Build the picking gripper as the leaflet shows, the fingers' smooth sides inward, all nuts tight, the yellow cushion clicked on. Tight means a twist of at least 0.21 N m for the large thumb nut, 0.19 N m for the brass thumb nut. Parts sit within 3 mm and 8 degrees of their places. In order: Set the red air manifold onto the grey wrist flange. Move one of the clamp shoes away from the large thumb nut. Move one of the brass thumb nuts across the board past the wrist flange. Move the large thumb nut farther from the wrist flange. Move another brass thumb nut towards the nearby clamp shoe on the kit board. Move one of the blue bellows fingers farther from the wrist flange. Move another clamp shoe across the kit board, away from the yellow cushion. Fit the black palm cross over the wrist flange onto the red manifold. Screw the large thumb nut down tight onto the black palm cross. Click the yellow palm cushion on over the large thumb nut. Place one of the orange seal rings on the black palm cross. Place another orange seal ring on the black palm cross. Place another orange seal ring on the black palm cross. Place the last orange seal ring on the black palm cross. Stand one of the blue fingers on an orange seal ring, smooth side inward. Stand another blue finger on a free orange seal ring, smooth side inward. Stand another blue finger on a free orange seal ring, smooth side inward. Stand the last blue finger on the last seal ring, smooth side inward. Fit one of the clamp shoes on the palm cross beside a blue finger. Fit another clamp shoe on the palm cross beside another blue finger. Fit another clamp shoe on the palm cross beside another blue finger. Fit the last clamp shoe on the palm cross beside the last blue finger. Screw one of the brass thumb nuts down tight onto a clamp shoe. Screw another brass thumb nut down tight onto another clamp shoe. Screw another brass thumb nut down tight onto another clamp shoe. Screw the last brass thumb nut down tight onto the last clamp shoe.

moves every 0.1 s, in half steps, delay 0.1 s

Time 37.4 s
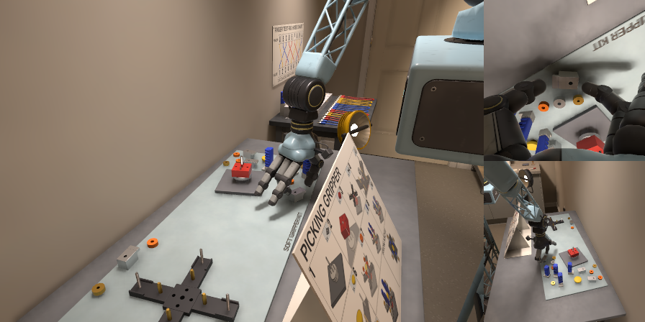C525 R540613444500600500418500443059t500457666i530625657m500540668r470625657e595444470

R498532499t500504494m500496494
R498516499t500505493m500495493
R500502500500500500500t500504494m500495493
Rm500496497
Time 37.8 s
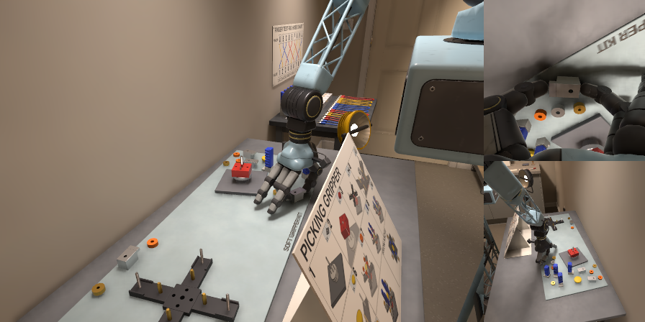C525 R539618444500600500418501443050t500462661i530625657m500535662r470625657e593451472

Rt500501498m500496499
Rt500501499m500495499
Rt500500502m500499499
Rt500500504i500497502m500497498r500497502
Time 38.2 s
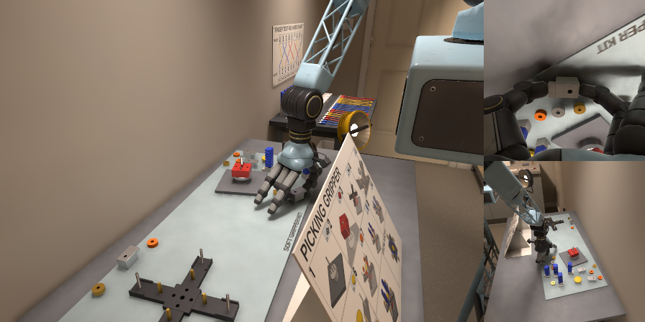C525 R539618444500600500418500443045t500463657i530625657m500532660r470625657e593451472

Rt500502503i500493506m500496498r500493506
Ri500493506r500493506
R500492500t500504498i500492506m500496499r500492506
R500482500i500492506m500496500r500492506
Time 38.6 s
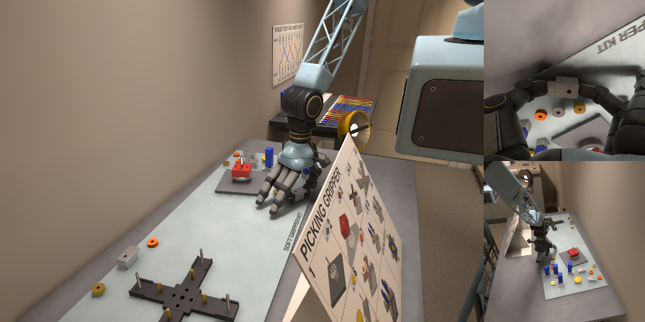C525 R539618444500600500418500443045t500463661i530618662m500531659r470618662e593451472

R500474500i500492506r500492506
R500468500i500492505r500492505
R489470491500494500500i500492505r500492505e491470492
R473474479500484500500i500493504r500493504e473478495
